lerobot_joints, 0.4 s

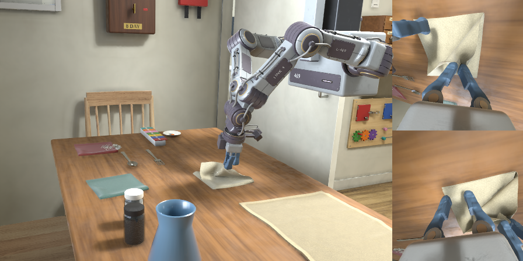R joints 102 -12 39 81 38 -19 2, 376 -16 45, 0 0 -100, -7 100 0, 25. L joints 108 -4 16 80 -2 -26 -6, 440 71 65, 0 -26 -97, 27 93 -25, 2. Torso joints 481. Base. Camera 993 1073 463, -39 -89 -25, -92 39 3
{"right_j1.pos": 101.7, "right_j2.pos": -12.2, "right_j3.pos": 38.7, "right_j4.pos": 80.7, "right_j5.pos": 37.9, "right_j6.pos": -18.8, "right_j7.pos": 2.5, "right_grip.pos": 34, "left_j1.pos": 107.8, "left_j2.pos": -4.3, "left_j3.pos": 15.6, "left_j4.pos": 79.7, "left_j5.pos": -1.7, "left_j6.pos": -26.2, "left_j7.pos": -6.1, "left_grip.pos": 3, "t1.pos": 481.2, "forward.pos": 0.0, "left.pos": 0.0, "turn_left.pos": 0.0}

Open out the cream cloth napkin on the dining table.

{"right_j1.pos": 99.3, "right_j2.pos": -12.7, "right_j3.pos": 37.3, "right_j4.pos": 78.3, "right_j5.pos": 37.1, "right_j6.pos": -18.5, "right_j7.pos": 1.6, "right_grip.pos": 34, "left_j1.pos": 107.8, "left_j2.pos": -4.3, "left_j3.pos": 15.6, "left_j4.pos": 79.7, "left_j5.pos": -1.7, "left_j6.pos": -26.2, "left_j7.pos": -6.1, "left_grip.pos": 7, "t1.pos": 481.1, "forward.pos": -0.2, "left.pos": 0.3, "turn_left.pos": 0.0}
